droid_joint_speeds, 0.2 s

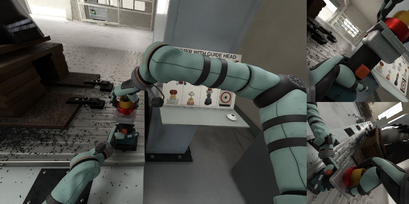R joints 112 71 -71 112 108 -70 21, 559 -107 226, 27 -14 -95, 44 90 -1, 50, tips 13 8 105, 18 71 105, 3 69 105. L joints 46 10 -33 96 40 -25 88, 561 -138 98, -1 -100 0, -100 1 1, 21, tips 10 -11 107, 21 -48 99, 4 -41 99. Torso joints 118. Base. Head -24 20. Camera 243 -39 483, 71 -38 -59, -39 -91 12

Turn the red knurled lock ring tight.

[0.76, -0.41, -0.73, 0.16, -0.54, -1.19, 3.21, 0.56, 0.000, 0.000, 0.000, 0.000, 0.000, 0.000, 0.000, 0.000, 0.000, 0.00, 0.00, 0.00, 0.00, 0.00, 0.00, 0.00, 0.93, 0.000, 0.000, 0.000, 0.000, 0.000, 0.000, 0.000, 0.000, 0.000, 0.000, 0.000, 0.000, 0.00, 0.00, 0.00]
